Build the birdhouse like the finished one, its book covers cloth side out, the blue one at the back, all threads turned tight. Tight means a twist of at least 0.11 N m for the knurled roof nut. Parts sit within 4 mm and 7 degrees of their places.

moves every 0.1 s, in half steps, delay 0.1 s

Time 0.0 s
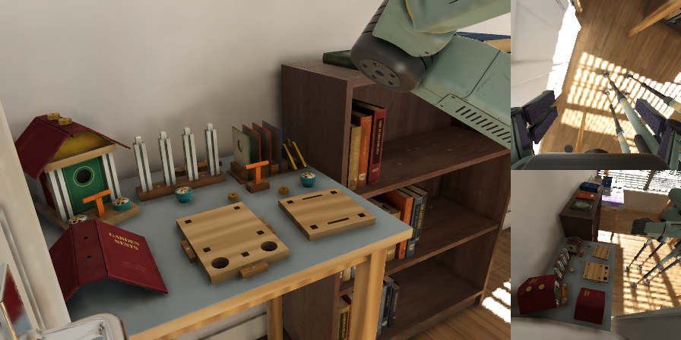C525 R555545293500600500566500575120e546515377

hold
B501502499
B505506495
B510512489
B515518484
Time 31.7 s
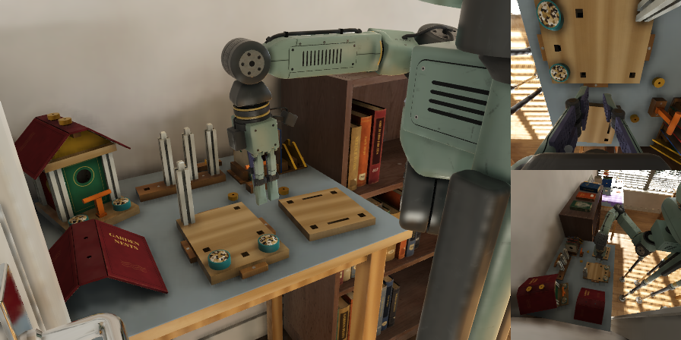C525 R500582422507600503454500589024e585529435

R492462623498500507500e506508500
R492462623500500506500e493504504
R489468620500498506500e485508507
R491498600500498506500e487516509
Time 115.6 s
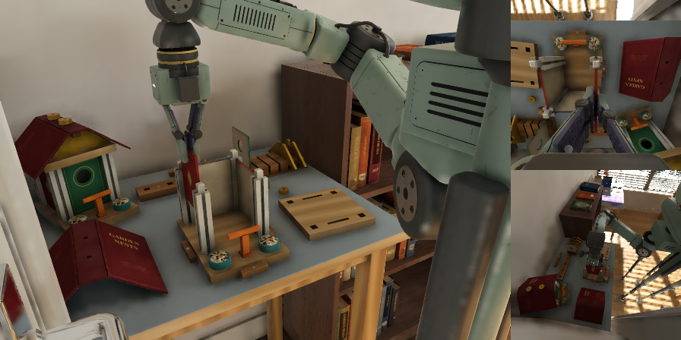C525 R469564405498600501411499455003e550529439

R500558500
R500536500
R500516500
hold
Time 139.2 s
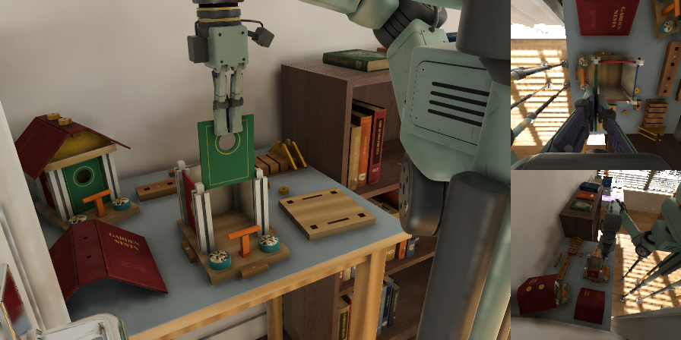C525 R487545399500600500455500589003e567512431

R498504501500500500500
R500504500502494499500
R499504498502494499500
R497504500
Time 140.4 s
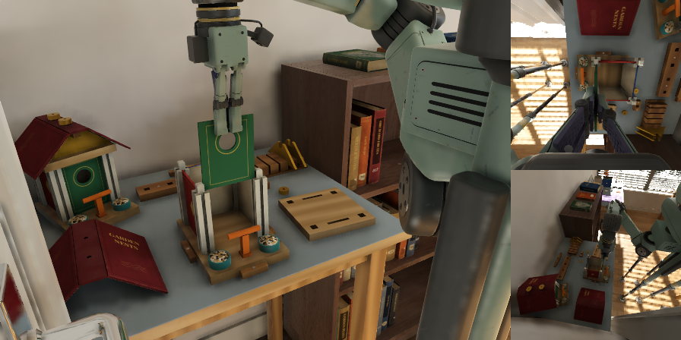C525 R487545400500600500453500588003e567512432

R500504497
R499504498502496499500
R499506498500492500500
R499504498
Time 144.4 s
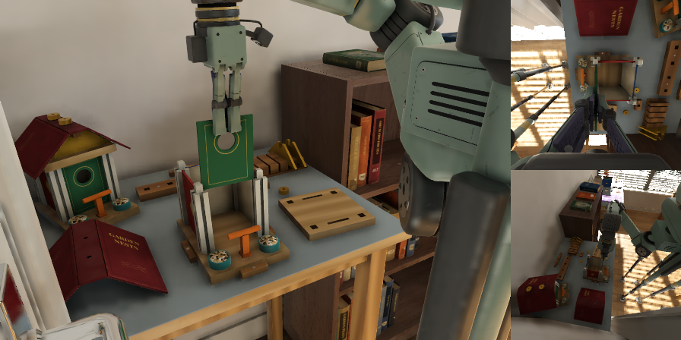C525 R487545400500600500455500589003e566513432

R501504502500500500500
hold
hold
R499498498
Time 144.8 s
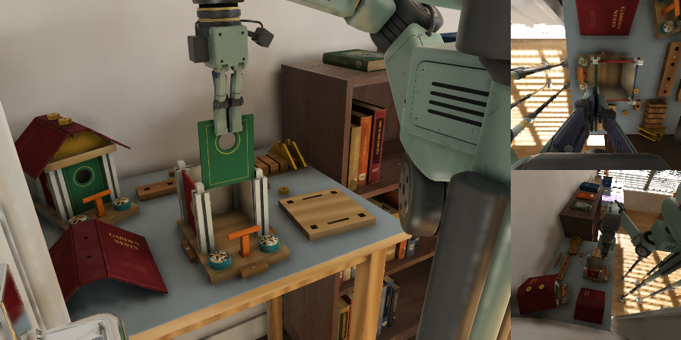C525 R487545400499600500454500589003e566514433

R500498497
hold
R502498499500502500500
hold
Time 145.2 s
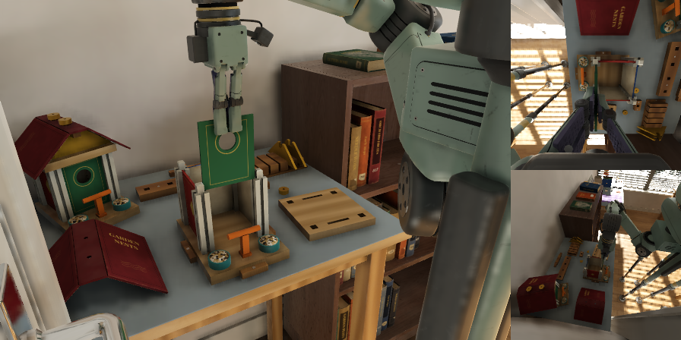C525 R487545400500600500454500589003e566513432

hold
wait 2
R502500499
R500500497
R499498498500500497500
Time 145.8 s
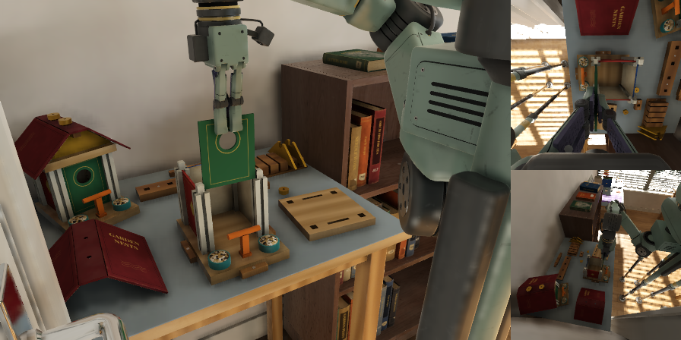C525 R487545399500600500455500589003e566513432

R499500498502500496500
R499504498
R499506498
R500510500
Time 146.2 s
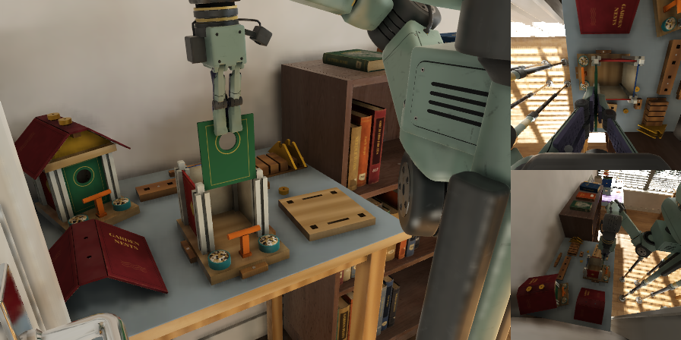C525 R487545399502600501455500589003e565512432

R500512500
R500500500
hold
hold
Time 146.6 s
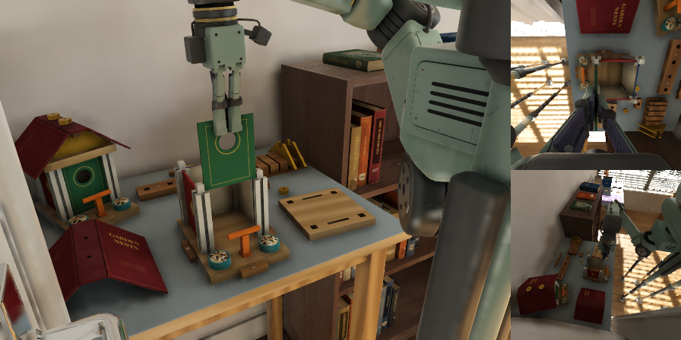C525 R487545399502600501455500589003e565512432

R500500500
hold
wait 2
R498500501500498500500
hold
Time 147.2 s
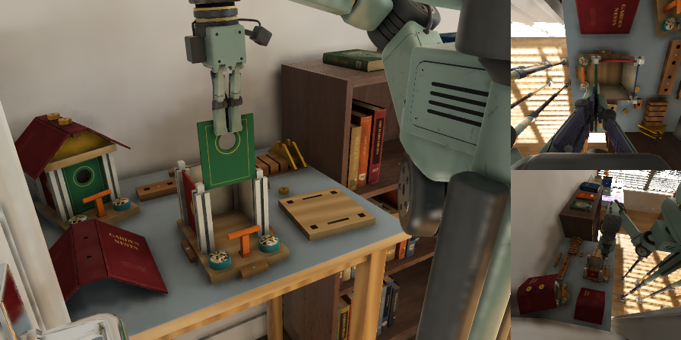C525 R487545399502600501455500589003e565513432

hold
R500502500
R500504500
R500506500
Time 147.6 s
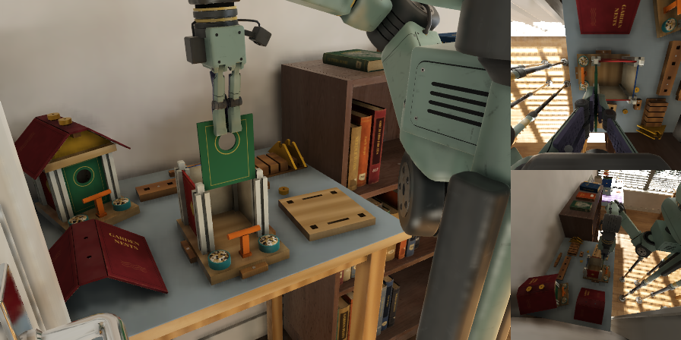C525 R487545399502600501454500589003e565513432

R500508500
R500508500
hold
hold
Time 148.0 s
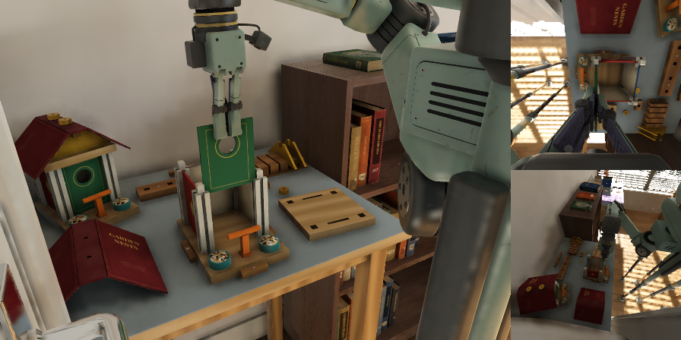C525 R487547399502600501454500589003e565514433

R500530500
R500560500
R500580500e509532513
R500584500e509532513
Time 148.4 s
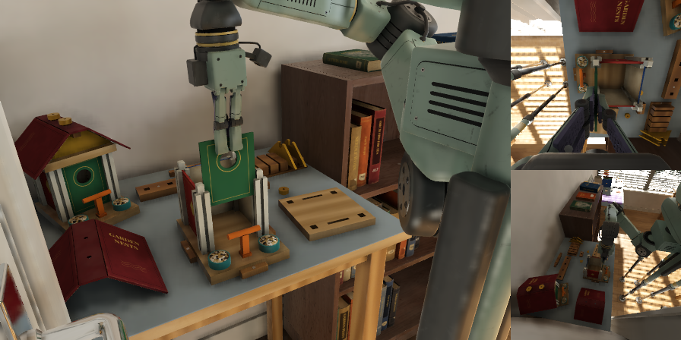C525 R487558399502600501454500589003e566518435

R502584499e506534513
R500576500e506534513
R501556502e504524507
R500536500
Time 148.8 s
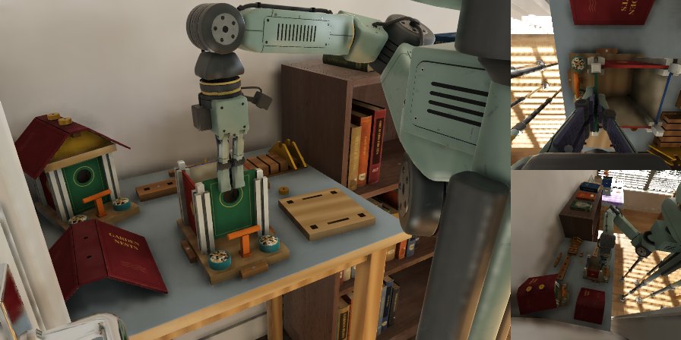C525 R487573399502600501454500589003e567525437

R500516500
hold
hold
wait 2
R500502500500500500513
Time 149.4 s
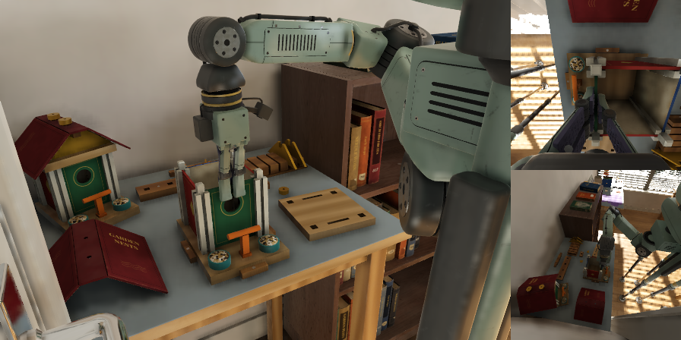C525 R487575399502600501454500589003e567526437

R500500500
hold
R500492500
R500470500
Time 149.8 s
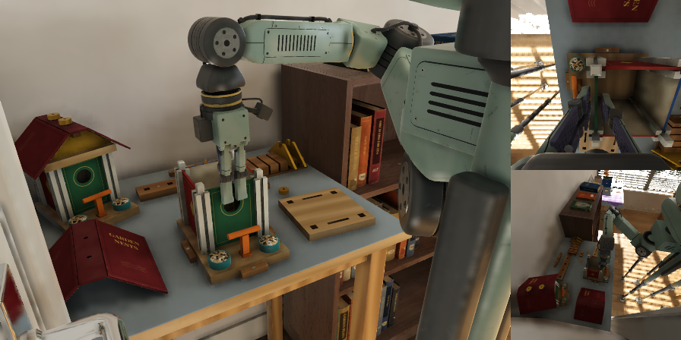C525 R487575399502600501454500589019e567526437

R500448500
R500446500
R500460500
R500480500
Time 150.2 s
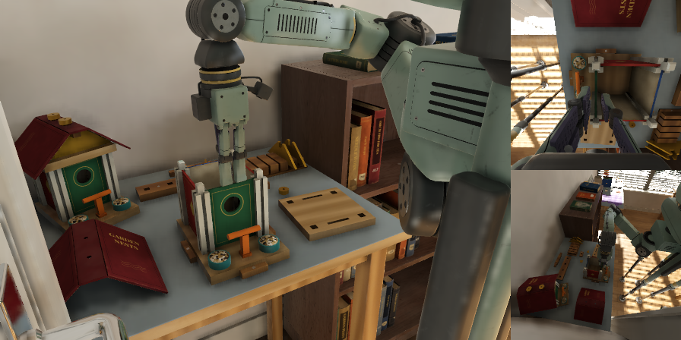C525 R487565399501600501454500589019e566523436

R500494500
R500498500
hold
B499500500
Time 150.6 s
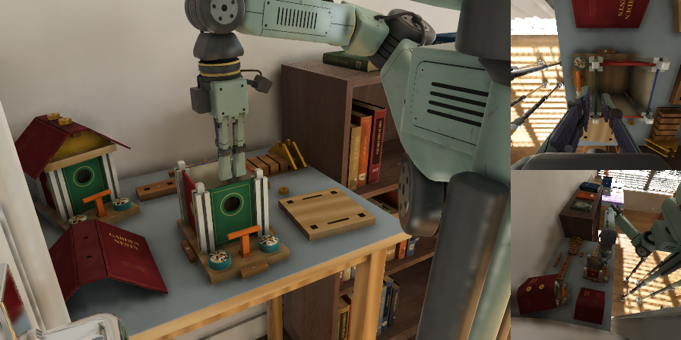C525 R487564399502600501454500589019e566521436

B491503500
B477507500
B462511499
B453513499
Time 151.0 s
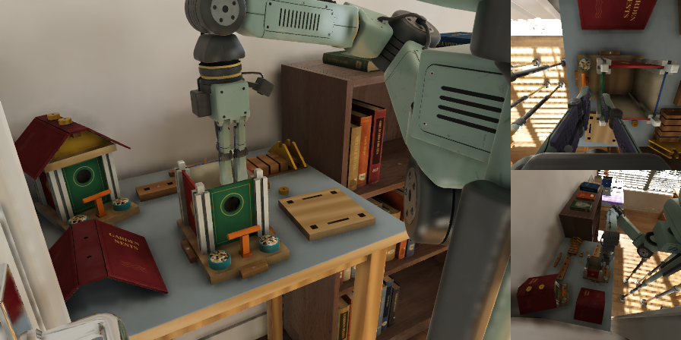C525 R488564394502600500454501589019e567522432

B452514499
B458512499
B471509499
B488504500
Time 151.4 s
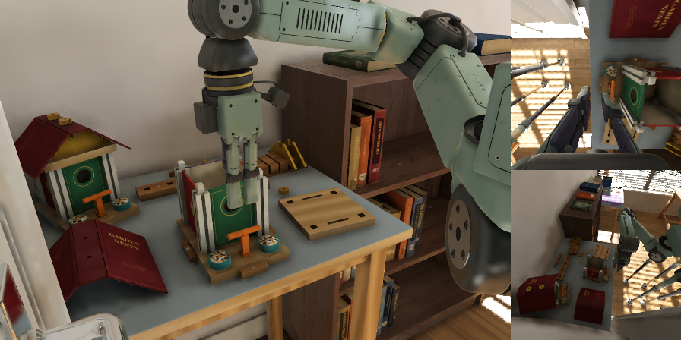C525 R493563372502600501455500589019e572521409

hold
hold
hold
hold
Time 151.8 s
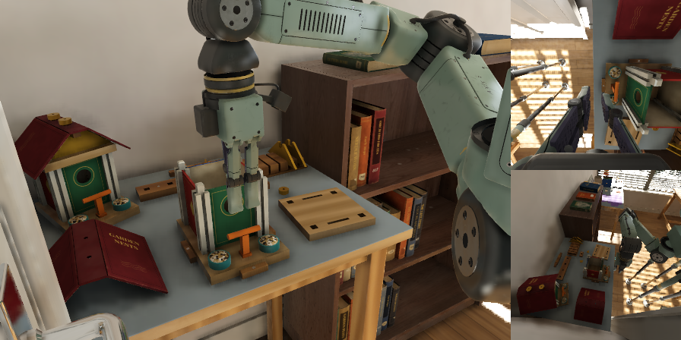C525 R492564373502600501455500589019e572521409

hold
hold
R507490526500512500500
R513480558500528500500
R519474589500542500500
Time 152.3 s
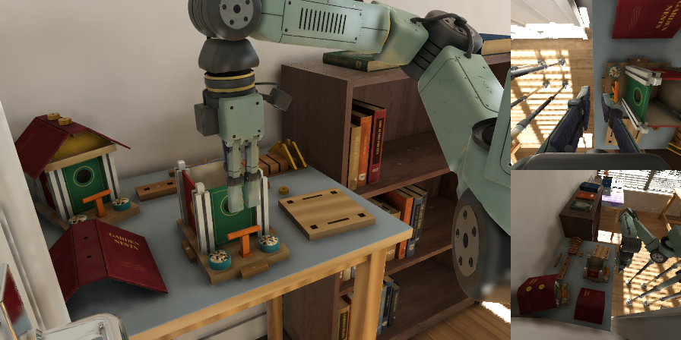C525 R493563374502600501457500590019e573521409

R523474609500552500500e555490487
R528482621501558502500e552490484
R530492627501560502500e546496486
R529500628501562502500e533500490
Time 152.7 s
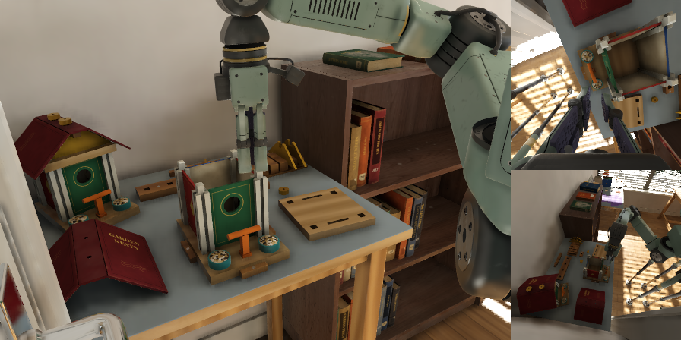C525 R499558400501600500498500600019e586520406

R528506627501562502500e522502494
R526518625503560500500e516504497
R526528625503560500500e508508501
R528536624503560500500e500512506
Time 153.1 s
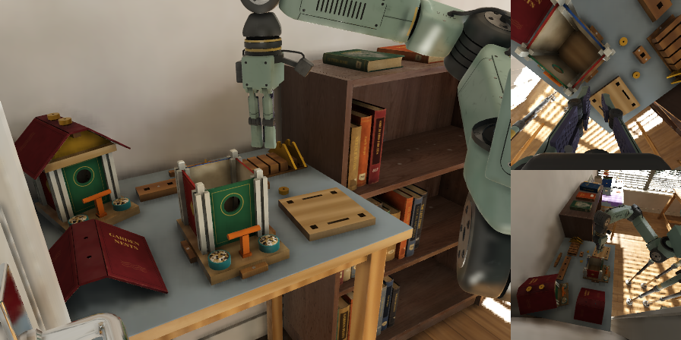C525 R505560426500600499541501591019e589521405

R528540621503556500500e492516509
R526542622503550500500e482520513
R525542624503542500500e472524516
R525542624503526500500e462526520
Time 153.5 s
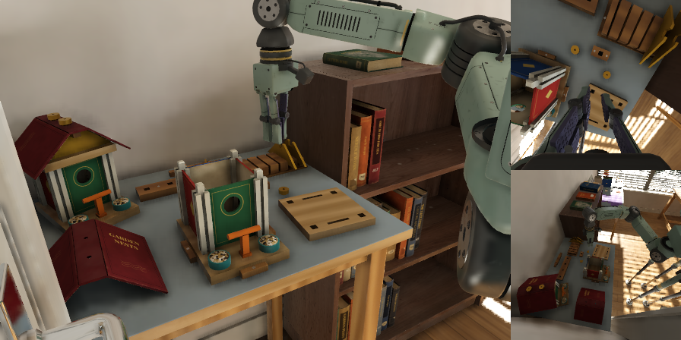C525 R511568452500600499573501568019e586526408

R525538621503512500500e453530522
R525522621503508500500e436522521
R520502612503508500500e418510515
R515482582503508500500
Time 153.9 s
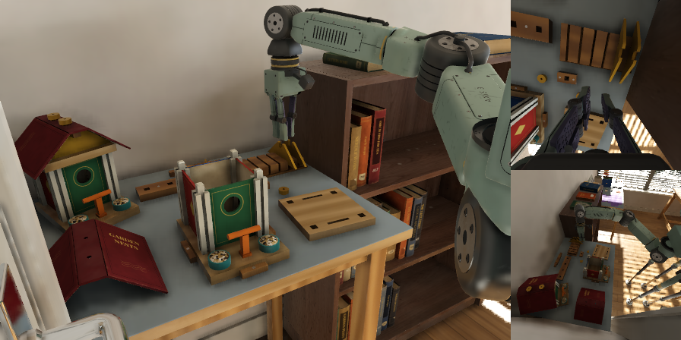C525 R517574478500600498580501559019e572530412

R506468547504508499500
R503462531504510499500
R502462527502510499500
R502462527502510499500
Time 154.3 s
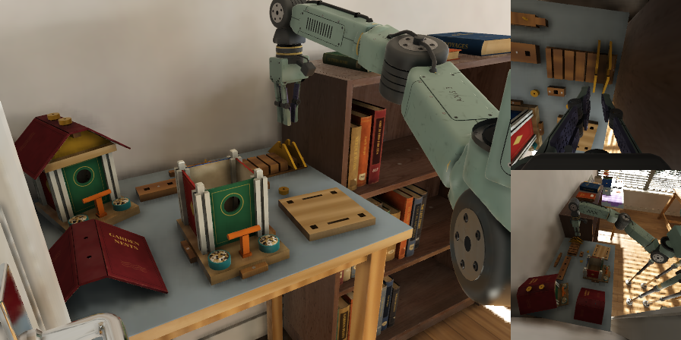C525 R519567488499600499585501553019e558529412

R504488529502510499500
R506544532502510499500
R505590533502508499500
R504600529e512548514
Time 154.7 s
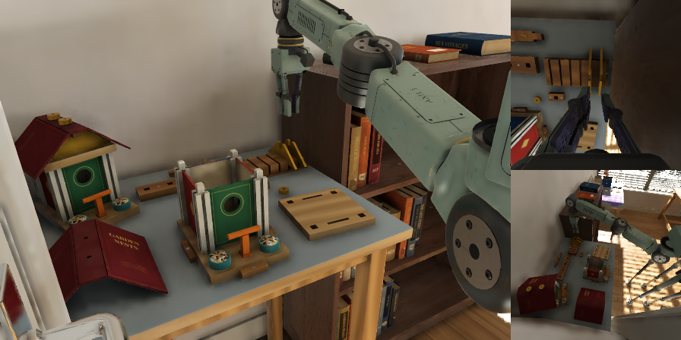C525 R520570494500600500588501547019e544533411

R502588517e541540517
R500580506e560534517
R498572501
R500552500
